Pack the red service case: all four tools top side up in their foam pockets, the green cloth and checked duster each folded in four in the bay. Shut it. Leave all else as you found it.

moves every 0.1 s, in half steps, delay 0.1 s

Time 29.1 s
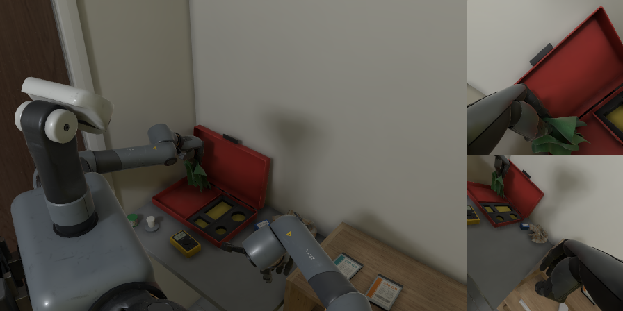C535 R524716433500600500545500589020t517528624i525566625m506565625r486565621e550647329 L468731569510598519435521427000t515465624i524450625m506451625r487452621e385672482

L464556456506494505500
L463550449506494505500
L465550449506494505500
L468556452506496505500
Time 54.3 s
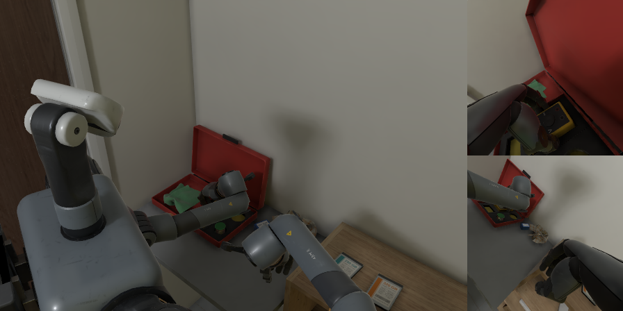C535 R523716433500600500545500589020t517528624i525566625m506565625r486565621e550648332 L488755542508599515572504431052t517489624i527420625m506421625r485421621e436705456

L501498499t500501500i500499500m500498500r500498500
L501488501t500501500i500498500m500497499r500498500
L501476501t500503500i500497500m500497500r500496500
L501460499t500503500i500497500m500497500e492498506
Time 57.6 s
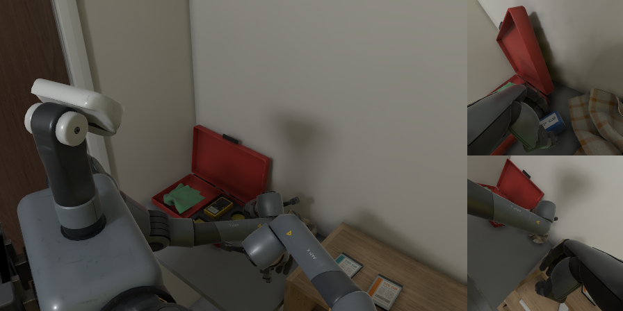C535 R523716433500600500545500589020t517528624i525566625m506565625r486565621e550648332 L525755518513598511547504412040t517482623i526425624m506425624r485425621e447702455

hold
L497504500499500499500
L499504501
Lr500499501
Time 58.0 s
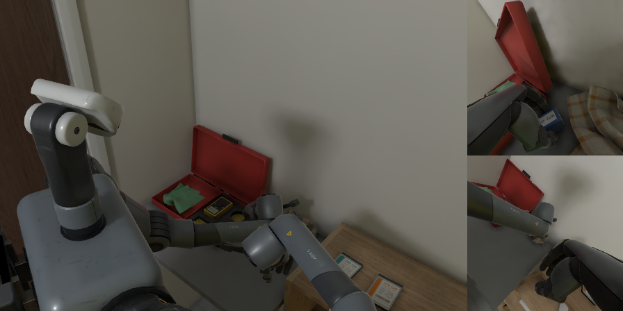C535 R523716433500600500545500589020t517528624i525566625m506565625r486565621e550648332 L525756518514598511547503412040t517482623i526425624m506425624r485425620e448702454

hold
Lt500497500i500502500m500503500r500503500
Lt500491500i499508500m500508500r500505500
Lt500498500i500501500m500500501
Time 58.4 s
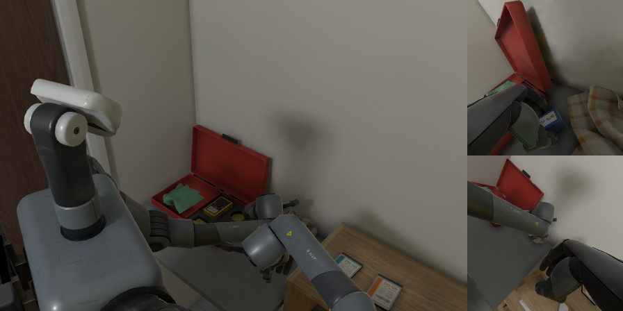C535 R523716433500600500545500589020t517528624i525566625m506565625r486565621e550648332 L525757518514598511547503412037t517480623i526426624m506426624r485427621e448702454

Lt500491499i500504500m500502500r500505500
L501502499t501485496i499507498m500503498
Lt501479495i499511498m500507498r500504500
Lt502482495
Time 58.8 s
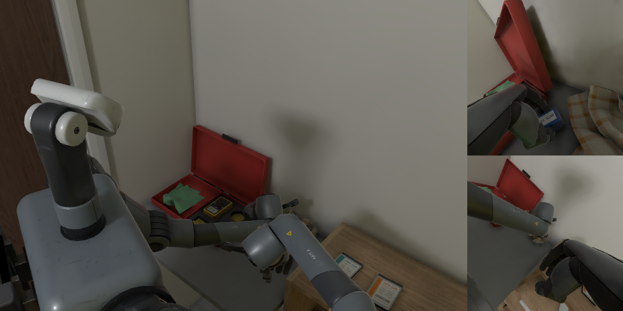C535 R523716433500600500545500589020t517528624i525566625m506565625r486565621e550648332 L525757518514598511547503412027t517473623i526430624m506429624r486432621e448702454

Li499511497m500507498r500502500
Li499512497m500508498
hold
R501502499
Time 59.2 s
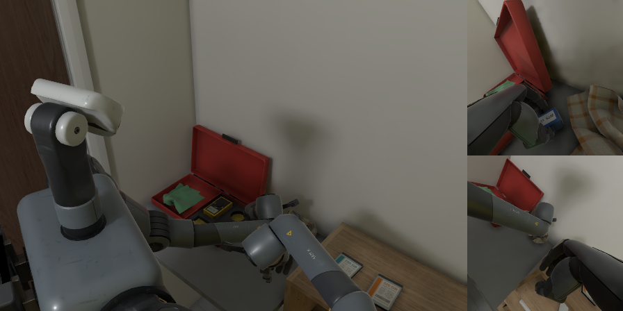C535 R523716433500600500545500589020t517528624i525566625m506565625r486565621e550648332 L525757518514598511547503412027t516473623i526430624m506429624r486435621e448702454

L501496499
L501472499
L497448500500504500500
L477430504500516500500
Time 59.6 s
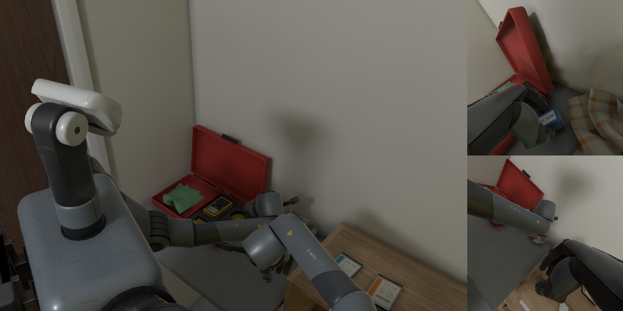C535 R524716433500600500545500589020t517528624i525566625m506565625r486565621e550648332 L525752518514598511546503411027t516473623i526430624m506429624r486435621e447702454

L452432508500530500500
L427460511500544500500e385522519
L411488513500556500500e361514518
L409502513500560500500e356500511
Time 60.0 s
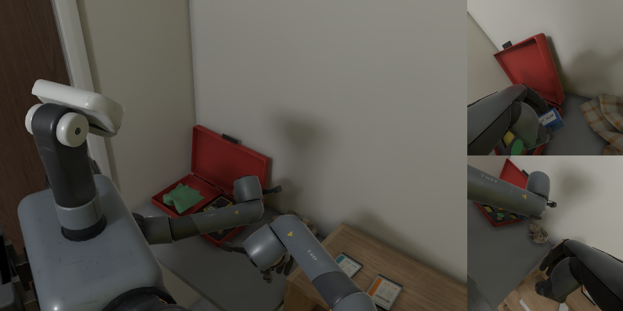C535 R524716433500600500545500589020t517528624i525566625m506565625r486565621e550648332 L513741520516598507522503402027t517473623i526430624m506429624r486435621e431706457

L410502515500560500500e360484510
L410502512500562500500e362468511
L411500511500562500500e369452512
L411502513500560500500e378436517
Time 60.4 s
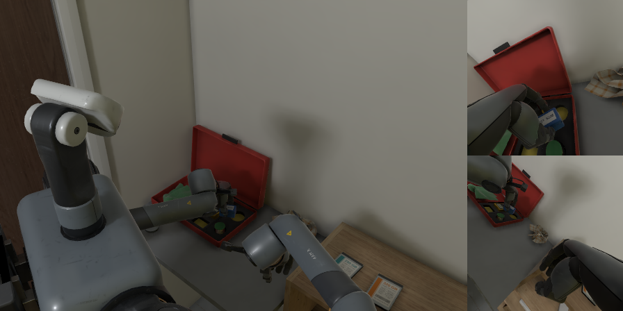C535 R524716433500600500545500589020t517528624i525566625m506565625r486565621e550648332 L493742522518598499475503403027t517473623i526430624m506429624r486435621e400703459

L413506515500558500500
L423518513500554500500
L438532511500542500500
L468544505500522500500
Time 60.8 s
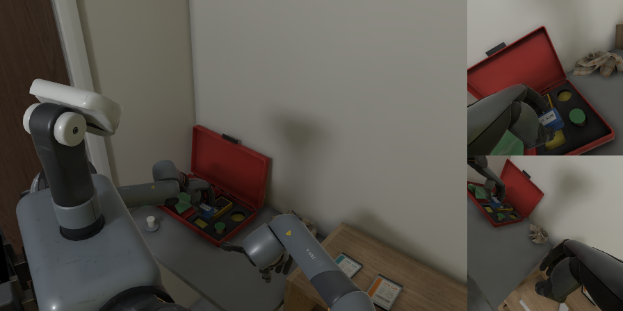C535 R523716433501600500545500589020t517528624i525566625m506565625r486565621e550648332 L474744525516598492438503422027t517473623i526430624m506429624r486435621e377688463

L493544502
L508528497
hold
Lt504482495
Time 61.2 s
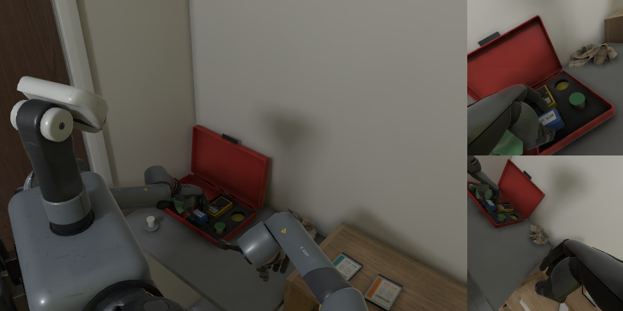C535 R522716434501600499545500589020t517528624i525566625m506565625r486565621e550647330 L470751526516598491433504426027t517473623i526430624m506429624r486435621e376686463

hold
hold
hold
hold
